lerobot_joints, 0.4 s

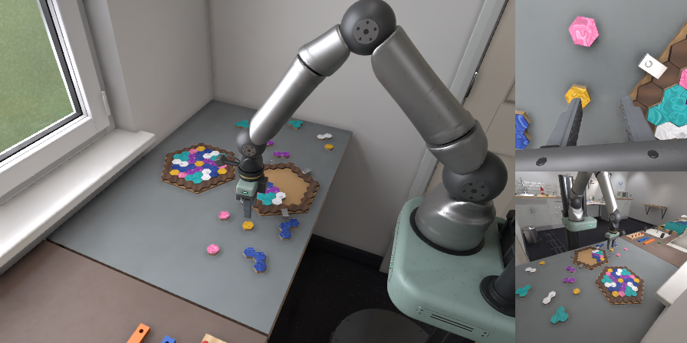R joints 2 41 9 109 -11 31 7, 530 48 49, 0 0 -100, 14 -99 0, 41. Torso joints 529. Base. Camera 241 709 748, 30 -73 -62, -92 -40 3
{"j1.pos": 1.5, "j2.pos": 41.0, "j3.pos": 8.9, "j4.pos": 108.8, "j5.pos": -11.3, "j6.pos": 31.0, "j7.pos": 7.0, "grip.pos": 38, "t1.pos": 528.9, "forward.pos": 0.0, "left.pos": 0.0, "turn_left.pos": 0.0}

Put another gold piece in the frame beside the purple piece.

{"j1.pos": 0.7, "j2.pos": 42.1, "j3.pos": 12.1, "j4.pos": 110.0, "j5.pos": -16.8, "j6.pos": 29.4, "j7.pos": 2.8, "grip.pos": 38, "t1.pos": 529.0, "forward.pos": -0.2, "left.pos": 0.0, "turn_left.pos": 0.0}
